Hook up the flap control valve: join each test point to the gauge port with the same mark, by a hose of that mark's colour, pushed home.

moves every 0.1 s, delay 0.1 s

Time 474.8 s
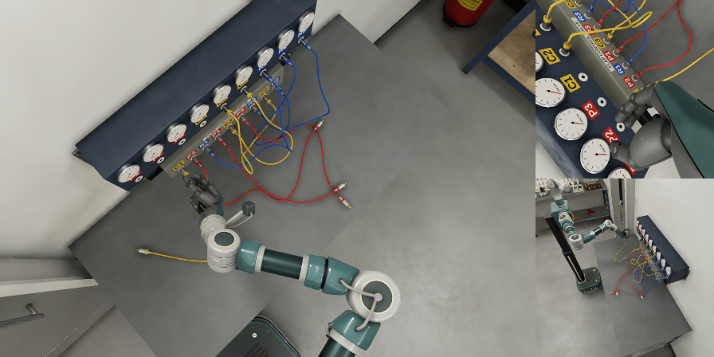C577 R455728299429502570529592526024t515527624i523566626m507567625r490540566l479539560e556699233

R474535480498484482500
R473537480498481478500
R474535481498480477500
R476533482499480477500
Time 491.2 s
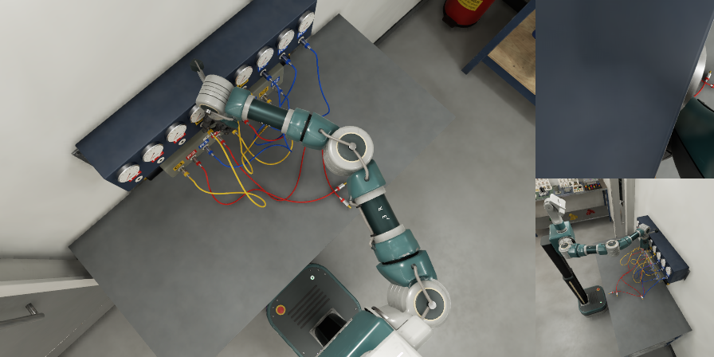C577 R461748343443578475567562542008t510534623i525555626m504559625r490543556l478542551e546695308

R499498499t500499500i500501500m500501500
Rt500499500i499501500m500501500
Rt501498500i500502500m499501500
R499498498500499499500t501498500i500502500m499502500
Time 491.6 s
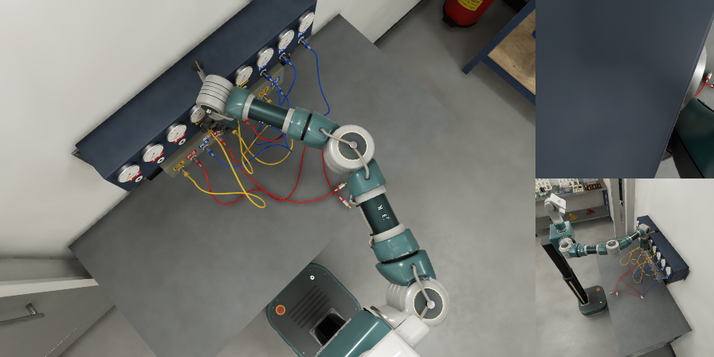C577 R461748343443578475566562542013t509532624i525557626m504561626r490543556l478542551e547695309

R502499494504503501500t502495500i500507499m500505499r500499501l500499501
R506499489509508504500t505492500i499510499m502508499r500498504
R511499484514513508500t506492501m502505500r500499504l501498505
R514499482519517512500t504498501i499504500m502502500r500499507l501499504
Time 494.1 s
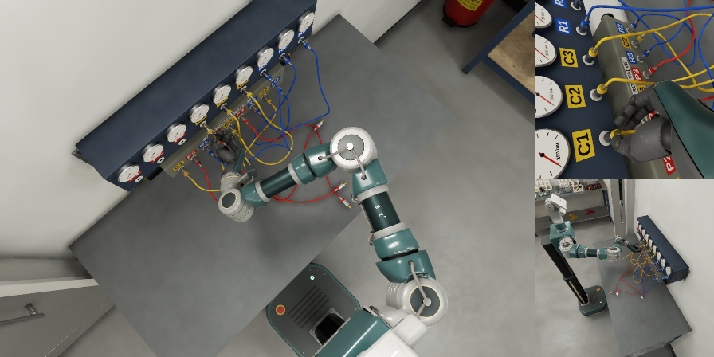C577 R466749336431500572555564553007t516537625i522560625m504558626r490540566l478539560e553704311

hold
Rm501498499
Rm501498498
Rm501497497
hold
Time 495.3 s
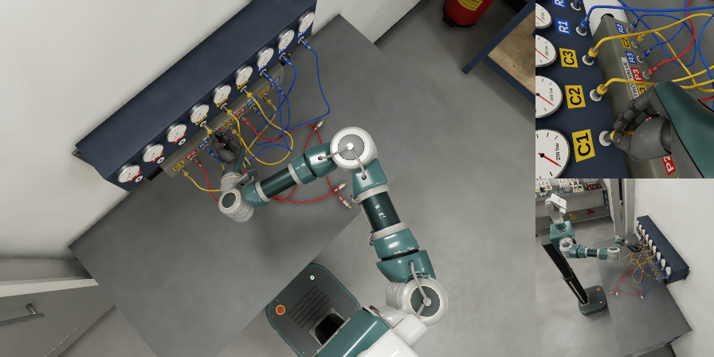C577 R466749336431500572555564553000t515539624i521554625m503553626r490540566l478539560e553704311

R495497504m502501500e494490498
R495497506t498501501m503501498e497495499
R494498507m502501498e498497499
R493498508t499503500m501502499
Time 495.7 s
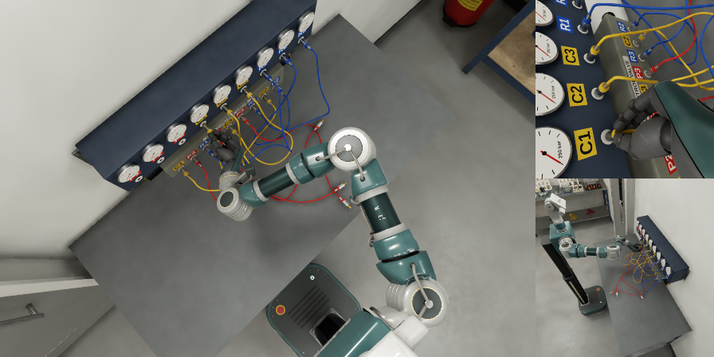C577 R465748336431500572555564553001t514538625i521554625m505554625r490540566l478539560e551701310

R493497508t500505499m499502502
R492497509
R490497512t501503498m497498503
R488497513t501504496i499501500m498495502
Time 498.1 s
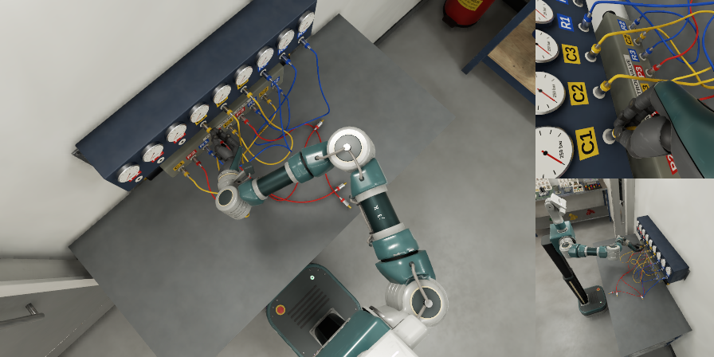C577 R464748337431500572555564553000t519547622i522557626m504560628r490540566l478539560e551701310

hold
hold
hold
hold
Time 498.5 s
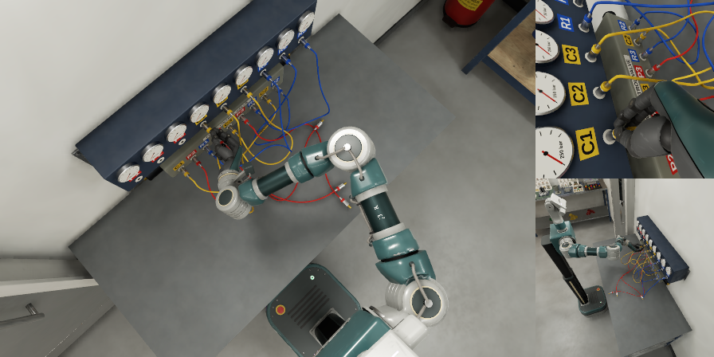C577 R465748337431500572556564553000t518547622i522557626m503559628r490540566l478539560e551701310

hold
hold
hold
hold
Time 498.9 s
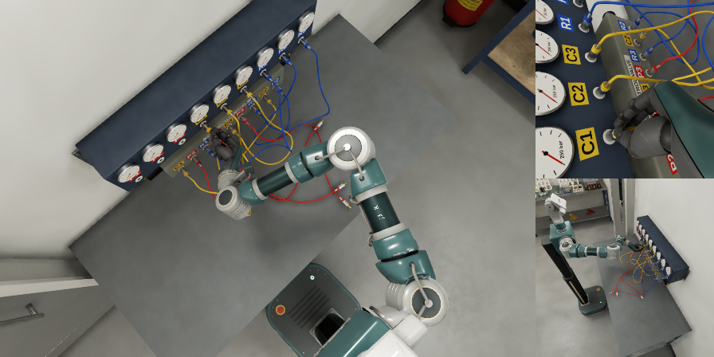C577 R465748337431500572556564553000t518547622i522557626m503559628r490540566l478539560e551701310

Rt497494501i501498499m502494496
Rt496481503i502505499m503502497
Rt495474502i502509499m503508496
Rt496477502m502510498
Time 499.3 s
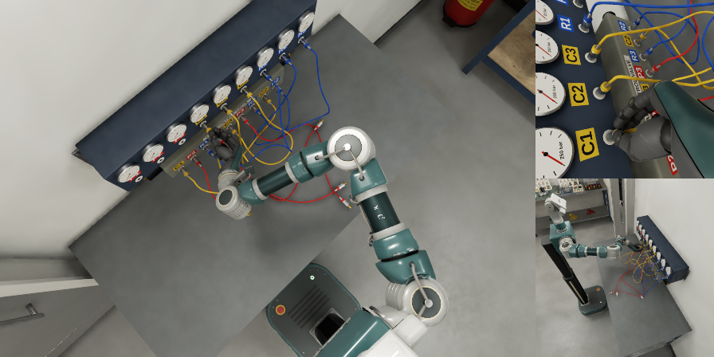C577 R465748337431500572556564553007t516536624i523559625m505559625r490540566l478539560e551701310

Rt499493500m501507500
Rt501503500m500501501
hold
R504498496t501504500
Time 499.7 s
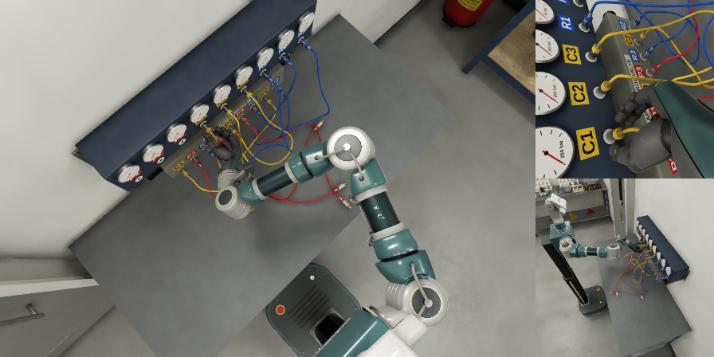C577 R464748337431500572555564553027t514525624i524566625m507567625r490540566l478539560e551701310

R508496493
R517489486
R525482479
R528475473e514477503
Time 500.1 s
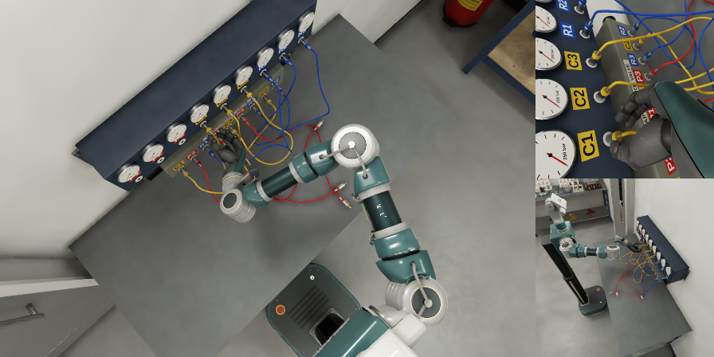C577 R469746334431500572555564553024t515527624i524566625m506566625r490540566l478539560e553700311

R525471471e509469500
R517472473e505474499
R511477478e501480497
R506486487e500487498
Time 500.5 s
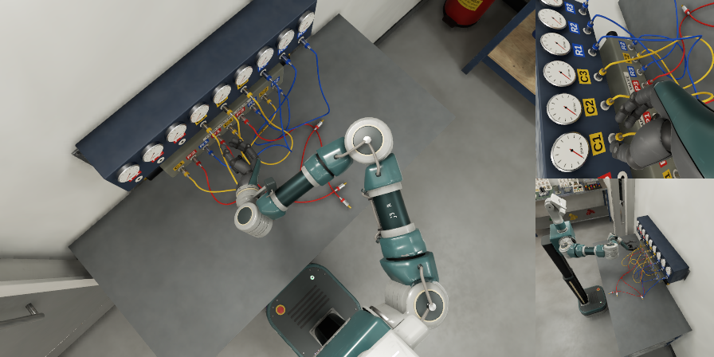C577 R478735324431500572555564553024t515527624i524566625m506566625r490540566l478539560e558690312

Re499492498
R501499498
R500499498
hold
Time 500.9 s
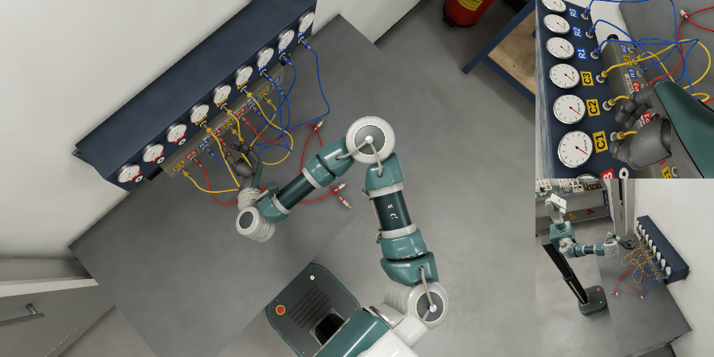C577 R479733322431500572556564553024t515527624i524566625m506566625r490540566l478539560e558686311

hold
hold
hold
hold
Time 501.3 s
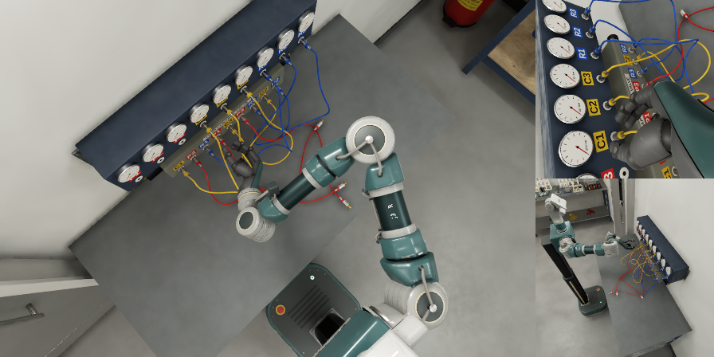C577 R479733322431500572555564553024t515527624i524566625m506566625r490540566l478539560e558686311

B500508500
B500523500
B500540500
R495499493501500499500 B499548500
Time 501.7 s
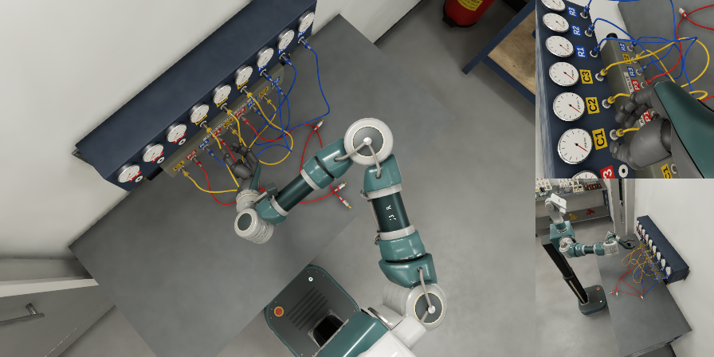C577 R477733320431500573555565552024t515527624i524566625m506566625r490540566l478539560e556686309

B499547501
B499536501
R506500504 B500519500
hold
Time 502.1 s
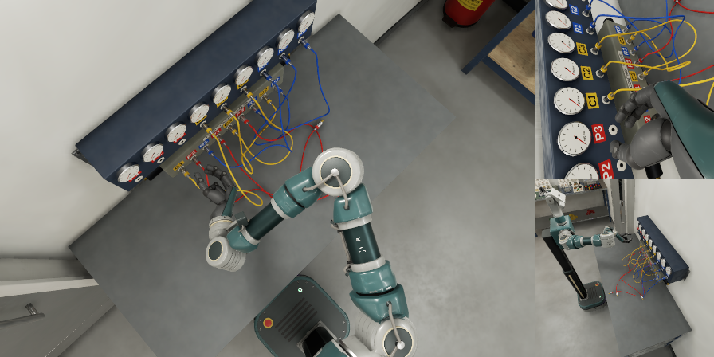C577 R461733304431500572556563553024t515527624i524566625m506566625r490540566l478539560e541686295

hold
hold
hold
hold
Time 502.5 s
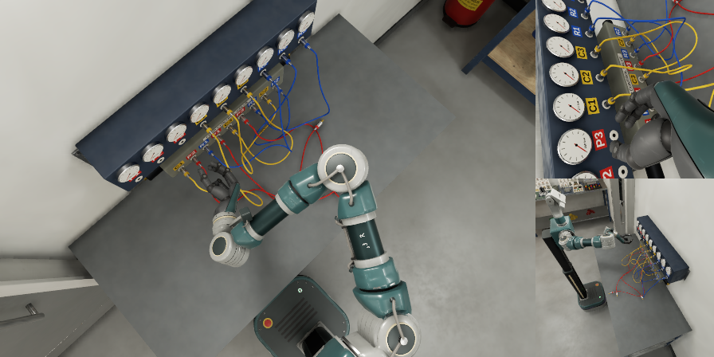C577 R465733308431500573556564553024t515527624i524566625m506566625r490540566l478539560e542686296

hold
hold
hold
hold
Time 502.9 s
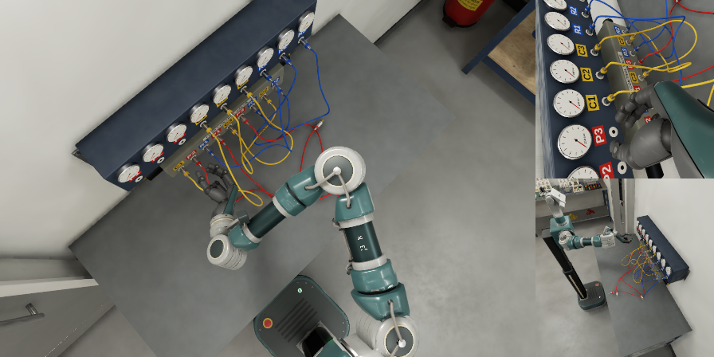C577 R463733306431500572556564553024t515527624i524566625m506566625r490540566l478539560e542686295

hold
R509506498499502498500
R520514498498505495500
R534523499495509490500
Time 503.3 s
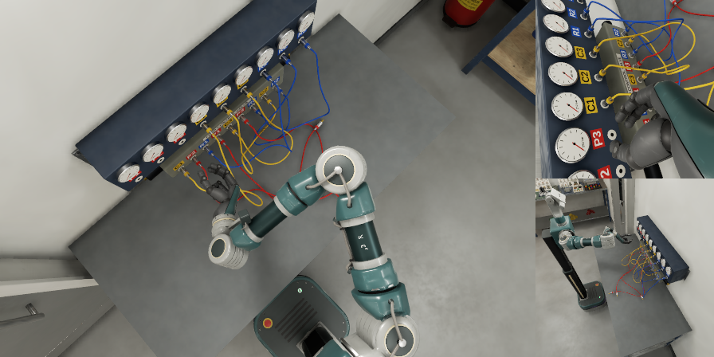C577 R465735306432502574558563551024t515527624i524566625m506566625r490540566l478539560e542686296

R541528500492512487500e509503503
R544531500490515485500e505499501
R543531500488516484500e505502501
R543531500485518484500
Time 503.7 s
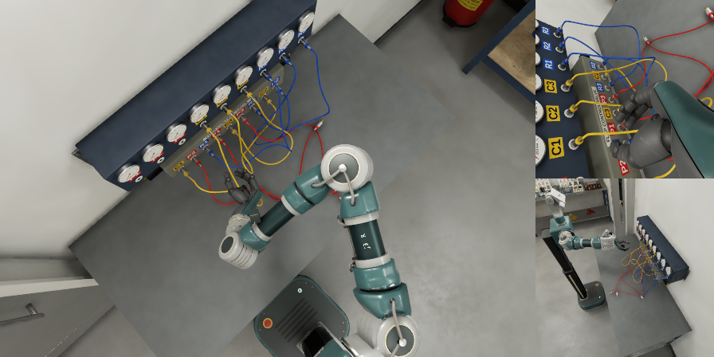C577 R482747307448521582576556534024t515527624i524566625m506566625r490540566l478539560e545688297

R543531502482519484500
R541530502481520486500
R540530502480520487500e514507503
R538529502478520489500e514501502
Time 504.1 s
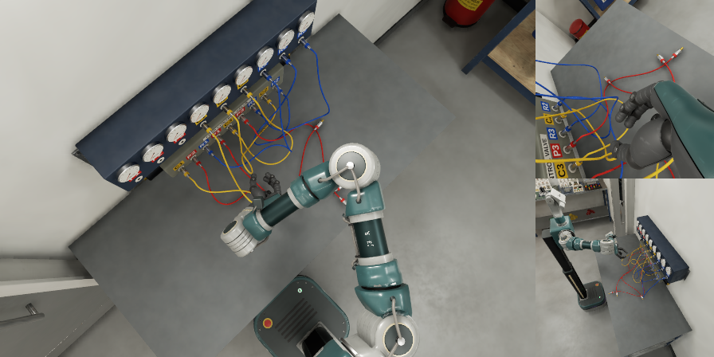C577 R500760309477550583590543500024t515527624i524566625m506566625r490540566l478539560e550692298

R538528503477520491500
R538528503476520494500
R540530504476519496500
R540530504476519498500
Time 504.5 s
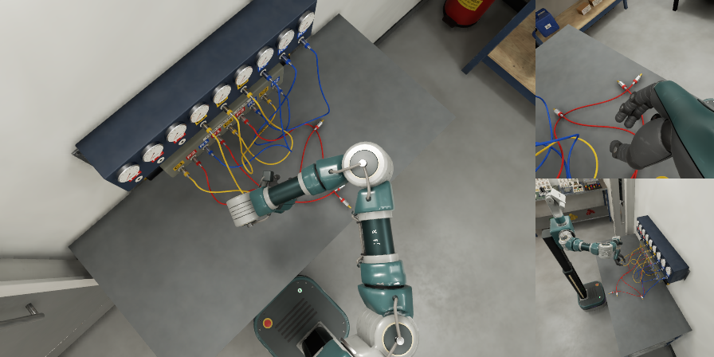C577 R517773310505575566589526463024t515527624i524566625m506566625r490540566l478539560e558695299

R542532504476519500500
R542533504477519503500
R544534505478518505500
R545535505480517506500
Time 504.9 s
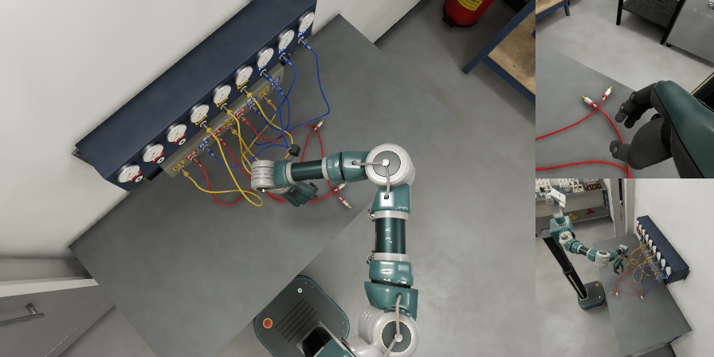C577 R534787311517592535576510435024t515527624i524566625m506566625r490540566l478539560e572701299

R545536504481516506500
R544537504484514507500
R542537503488511507500
R538535502493506504500
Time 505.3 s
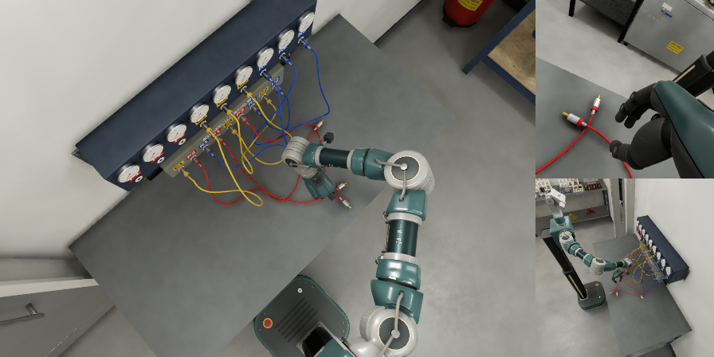C577 R552802312513599507560498420024t515527624i524566625m506566625r490540566l478539560e585708297

R531532501
R521527500500500500500
R513521499
R507512499
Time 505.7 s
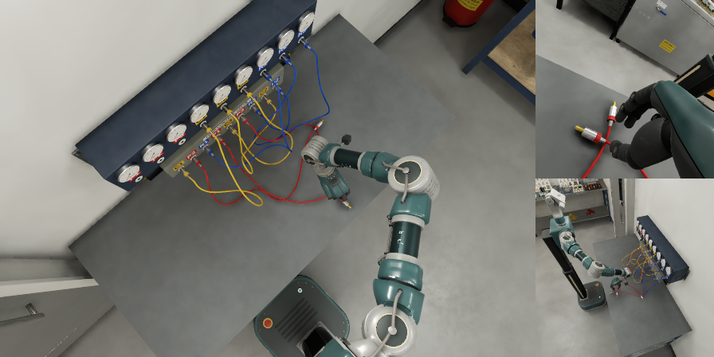C577 R563815313511599502557496418024t515527624i524566625m506566625r490540566l478539560e589714295

hold
hold
hold
R507499504499500501500
R514501510499500503500
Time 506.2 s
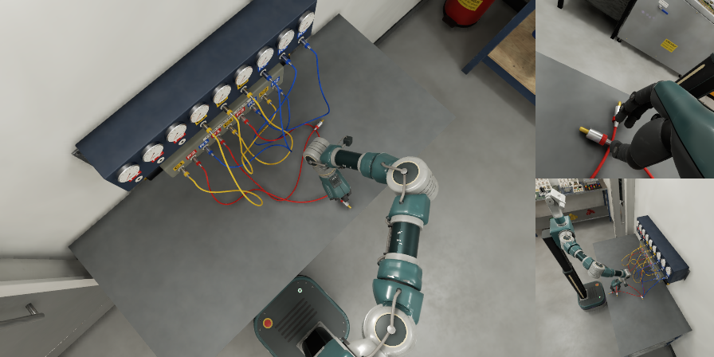C577 R565817313511599503557496418024t515527624i524566625m506566625r490540566l478539560e589715295

R520504514498501504500
R520508514498500504500
R516513511
R509516506499500501500
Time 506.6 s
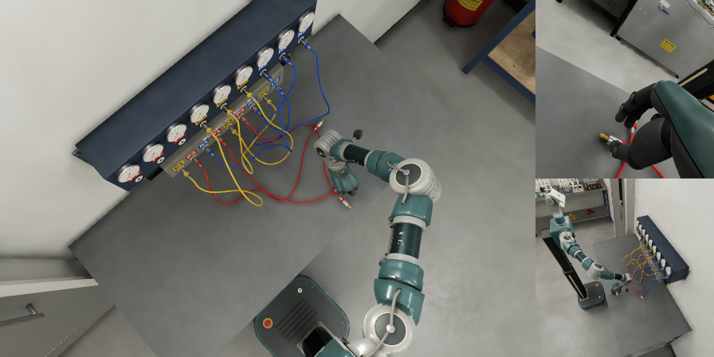C577 R572819319506600500557496418024t515527624i524566625m506566625r490540566l478539560e591716294

R503517501
R500515499
R500510499
R500505498
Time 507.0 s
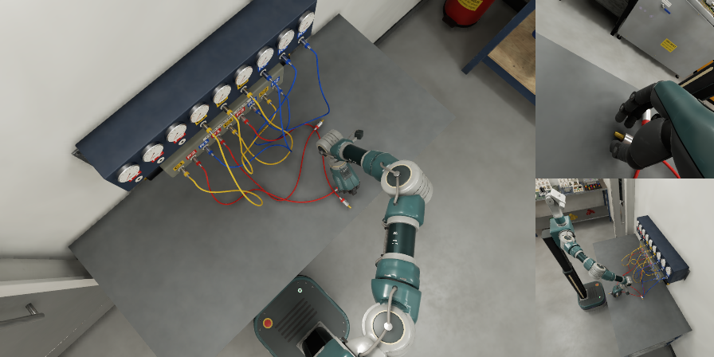C577 R573826320506600499557496418024t515527624i524566625m506566625r490540566l478539560e587720294

R498501497
R494500494
R490499491
R487499490
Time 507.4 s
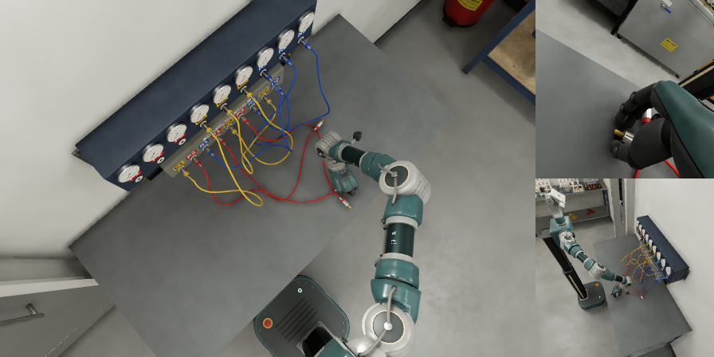C577 R572827319506600499557496418024t515527624i524566625m506566625r490540566l478539560e587721294

R488499491
R491500493
R496503495
R499506497
